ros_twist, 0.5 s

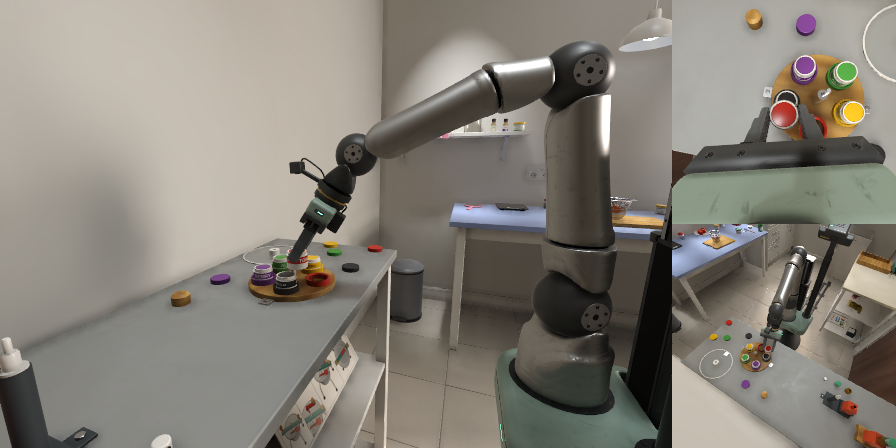R 533 102 97, 51 13 -85, 24 -97 0, 41. Base. Camera 228 657 288, 36 -91 -21, -93 -37 -1

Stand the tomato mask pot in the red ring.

twist: {linear: {x: -0.030, y: -0.106, z: -0.046}, angular: {x: 0.00, y: 0.00, z: -0.07}}
gripper: {position: 0.031}
cmd_vel: {linear: {x: 0.000, y: 0.000}, angular: {z: 0.000}}
